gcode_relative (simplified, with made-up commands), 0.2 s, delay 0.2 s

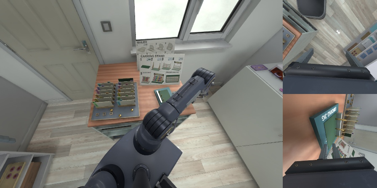R 145 -610 45, 78 46 -42, 25 40 88, 16. L 471 357 301, 0 0 -100, 0 100 0, 110. Base. Head -46 56. Camera 21 -53 755, 39 -40 -83, -72 -69 0

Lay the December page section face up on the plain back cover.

T1 G91 G1 X25.7 Y28.3 Z11.7 A-5.0 B-0.1 C5.6 S15.7
T2 G91 G1 X0.4 Y0.4 Z-0.3
